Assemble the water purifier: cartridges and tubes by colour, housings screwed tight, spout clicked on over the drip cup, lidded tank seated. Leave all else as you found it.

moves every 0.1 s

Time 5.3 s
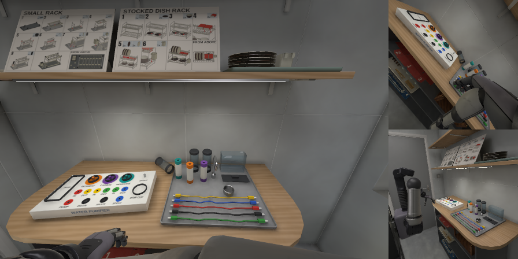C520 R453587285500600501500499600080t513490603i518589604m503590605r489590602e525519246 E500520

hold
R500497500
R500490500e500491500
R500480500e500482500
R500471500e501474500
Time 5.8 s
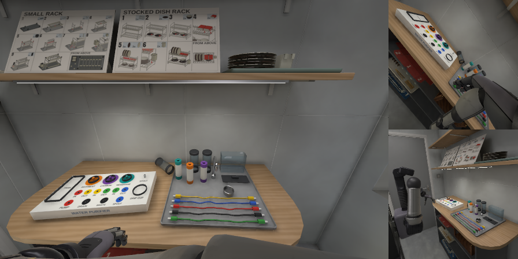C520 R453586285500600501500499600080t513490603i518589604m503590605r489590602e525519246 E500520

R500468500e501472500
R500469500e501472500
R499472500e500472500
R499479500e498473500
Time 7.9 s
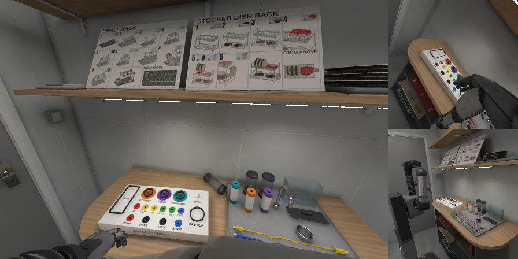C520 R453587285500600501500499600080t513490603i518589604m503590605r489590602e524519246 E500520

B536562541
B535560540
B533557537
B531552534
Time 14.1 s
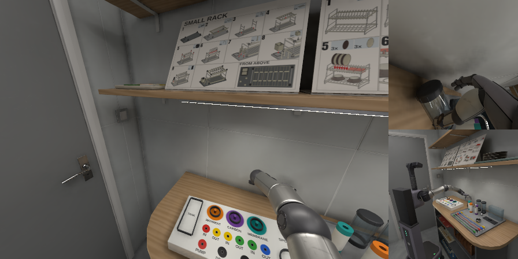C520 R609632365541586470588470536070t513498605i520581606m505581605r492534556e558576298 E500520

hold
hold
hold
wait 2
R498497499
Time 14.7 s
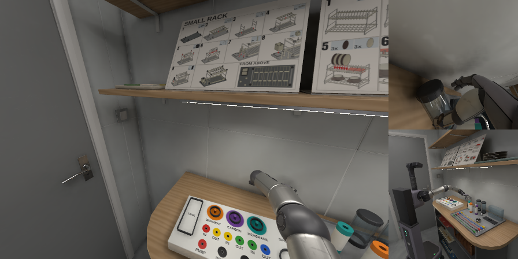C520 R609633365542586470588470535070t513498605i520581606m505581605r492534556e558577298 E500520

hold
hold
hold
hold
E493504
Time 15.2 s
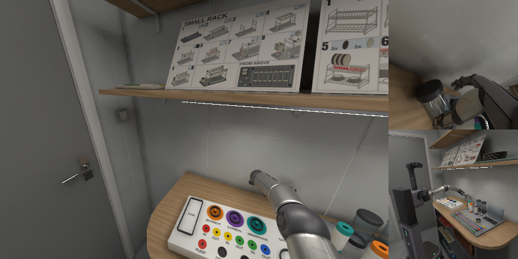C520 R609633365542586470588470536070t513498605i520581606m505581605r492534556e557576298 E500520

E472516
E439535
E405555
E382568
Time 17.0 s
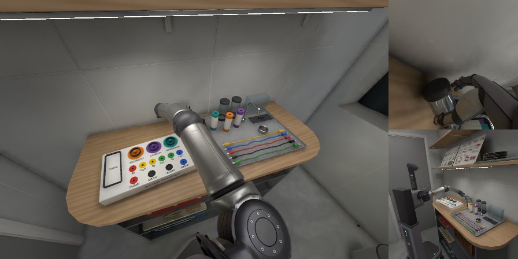C545 R488629406550586508540469586063t513502605i520578606m505577605r492534556e494568322 E457545

R507518500t500504500i500496500m500495500
Rt500504500i500496500m500495500
Rt500504500m500495500
Rt500504500i500502500m500501500
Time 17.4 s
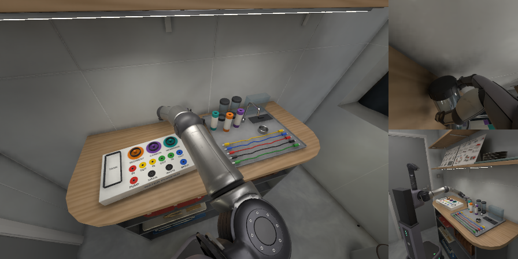C545 R489632406550586508540469586055t513506605i520575605m505573606r492534556e495570322 E457545

Rt500504500i500502500m500501500
Rt500504500
Rt500504500i500501500
Rt500504500
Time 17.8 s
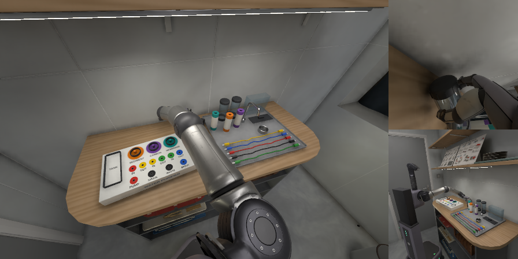C545 R489633406550586508540469586053t513510605i520577606m505576605r492534556e495570322 E457545

hold
Rt500503500i500498500m500497500
Rt501515498i500492501m500491499r500500498
Rt502526494i499486500m500485498
R499492498500499501500t502530492i499485500m500483497r500500497
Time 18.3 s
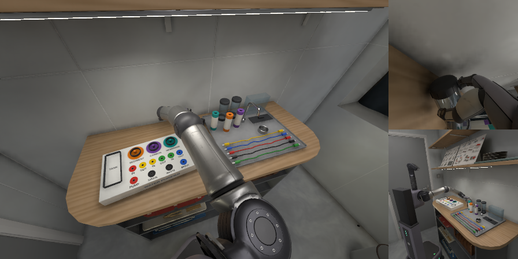C545 R489633406550586508540469586049t513513605i520575606m505575605r492534554e495570322 E457545

R499480498500498502500t502530491i499484499m500482497
R496469497498495508500i499484499r500500498
R493464493496489517500r500500498
R488466490494484526500r500500498e545439497
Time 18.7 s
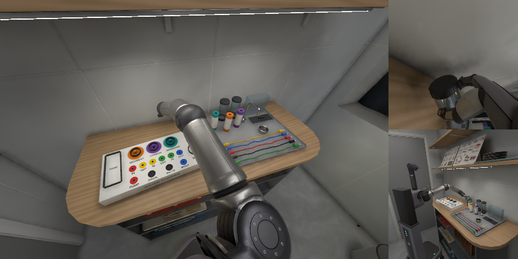C545 R488626405543590509537473589048t513513605i520575606m506574605r492534552e498560322 E457545

R485470487492480532500e558445498
R483474486491478535500r500500498
R481477487491477536500
R480479487491477537500
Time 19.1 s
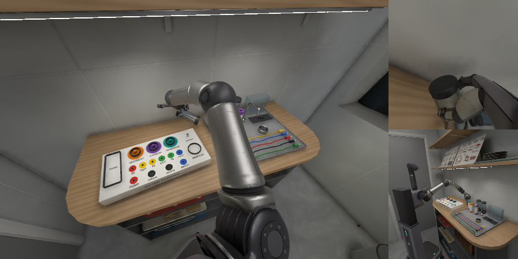C545 R482618402507600505522493597048t513513605i520574606m506574605r492534550e517545321 E457545

R480480487492477537500r500501498
R480482488492477537500
R480483488492477536500
R480485489492477536500
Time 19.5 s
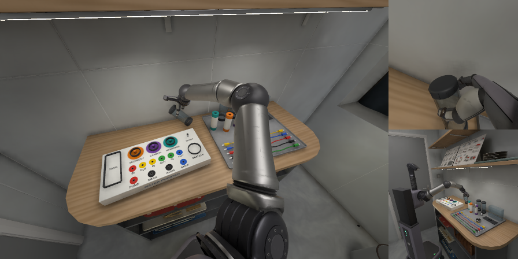C545 R474613398468594492496507600048t513513605i519574606m506574605r492535548e537549322 E457545

R480488490491477536500r499501499
R480492490491478536500
R480495490491478536500
R479500490492479536500
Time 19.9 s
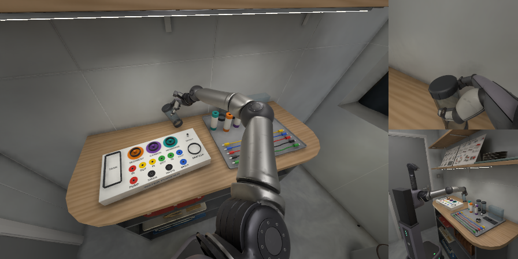C545 R466609393439574471467510594048t513513605i519574606m506574605r491535547e546564325 E457545

R479504490493479534500
R481509492494483530500
R485513493496487523500
R490513495497492515500
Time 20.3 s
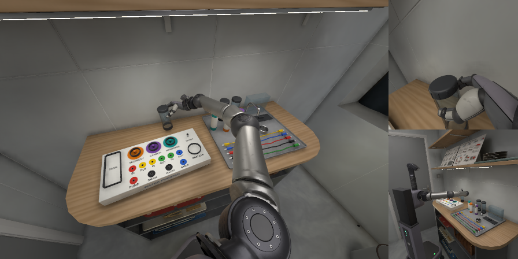C545 R459611390426548452446502584048t513513605i519574606m506574605r491536547e540577327 E457545

R495509496
R498504497499498504500
hold
hold
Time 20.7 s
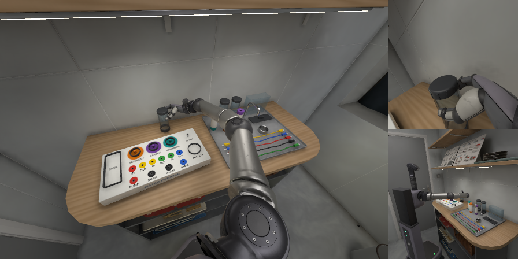C545 R458613389425541448443499582048t513513605i519574606m506574605r491536547e537581328 E457545

hold
hold
R500502499502500498500
R500505498504500496500
R499507498
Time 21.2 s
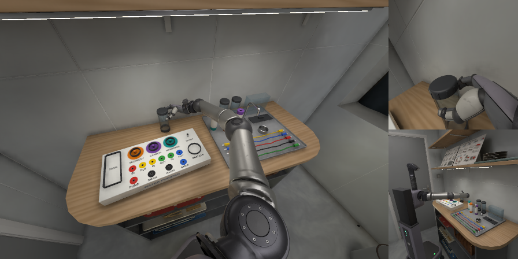C545 R458614389426543449443499582048t513513605i519574606m506574605r491536547e537581328 E457545

R499508498
hold
hold
R500500499
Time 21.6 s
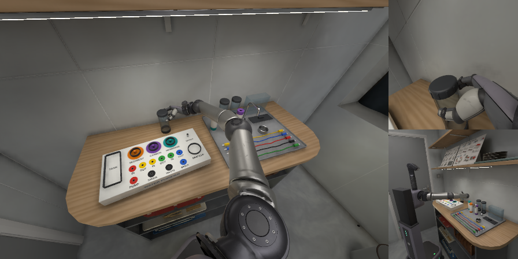C545 R458616389426545450443499582048t513513605i519574606m506574605r491536547e537581328 E457545

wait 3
Rt501516497i500493500m499491499
Rt499500500i499500500m500499500
Rt500499500i500502500m500501500
Rt500498500i500503500m500503500
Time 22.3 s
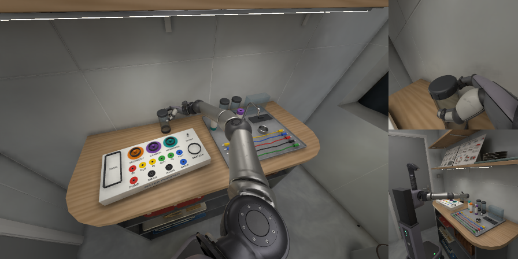C545 R458616389426545450443499582052t513511605i519575606m506575605r491536547e537581328 E457545

Rt500497500i500504500m500504500
Rt500489499i500508500m500508500r500499502
Rt500483499i500510499m500511500r500499504
Rt500487500m500507500r500500505
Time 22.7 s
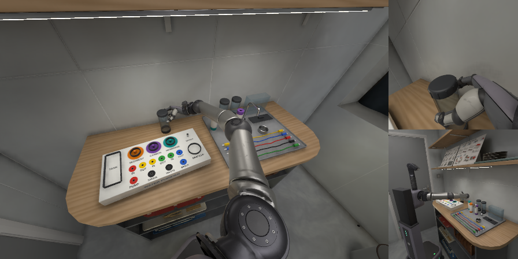C545 R458617389427545450443499582070t513501604i520584606m506583606r491535549e537581328 E457545

Ri500502500m500501500r501499505
Rt499499500i500497500r501499504
Rr500499503
Rr500500502
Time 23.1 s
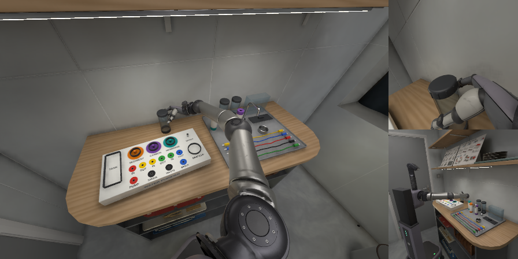C545 R458617389427545450443499582076t513495604i519582606m506585606r492534554e537581328 E457545

hold
R500498499
Ri501503498
R501497499
R503494501
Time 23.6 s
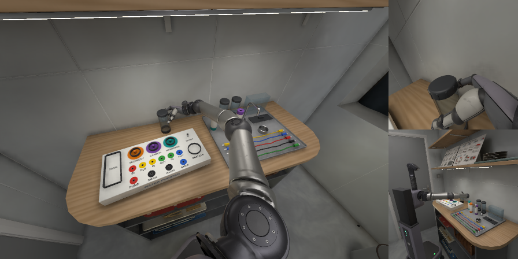C545 R458616389427545450443499582075t512495604i520581607m506584606r492534555e537581328 E457545

R507489504
R516481511t500506500i500499498m500493499
R526471518500501499500i500495498m500490499
R540465522501504497500t500505500m500495500
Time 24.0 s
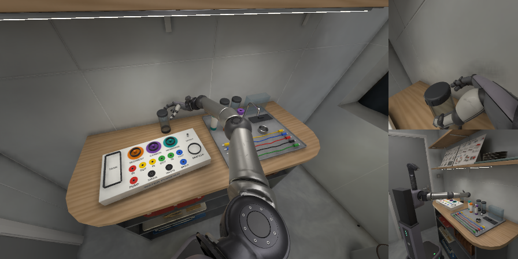C545 R463610393426546450443499582064t512500604i520576606m506577605r492534555e536580328 E457545

R553465524501508494500t500505500i500498499m500496500
R565468522502512491500t500506500i500499500m500497500
R572472520503514489500t501515500i500494501m499492500r500500498
R575476515505513486500t500501500i500499500m499500500r500500501
